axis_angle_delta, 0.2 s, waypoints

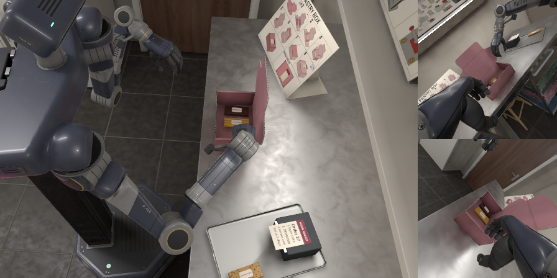R 523 -24 127, 22 4 -97, 5 100 5, 48, tips 14 15 124, 21 79 125, 4 79 125, -13 79 121, -28 81 109. L 293 298 194, 21 -14 -97, -82 51 -25, 50, tips 15 -15 124, 21 -79 126, 4 -80 125, -12 -80 121, -28 -82 109. Base. Camera 315 -644 1130, 8 55 -83, 99 -12 2

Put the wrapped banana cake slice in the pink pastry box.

right position: -0.6 -5.6 -0.2; rotation: 0.00 0.24 -0.97 1.9; gripper: 4.8; thumb: 0.0 0.0 0.0; index: 0.0 0.0 0.0; middle: 0.0 0.1 0.0; ring: 0.0 0.0 0.0; little: 0.0 0.0 0.0
left position: 0.0 0.0 0.0; rotation: -0.05 -0.96 0.26 0.3; gripper: 4.8; thumb: 0.0 0.0 0.0; middle: 0.0 0.1 0.0; little: 0.0 0.1 0.0
base: 0.0 0.0 0.0
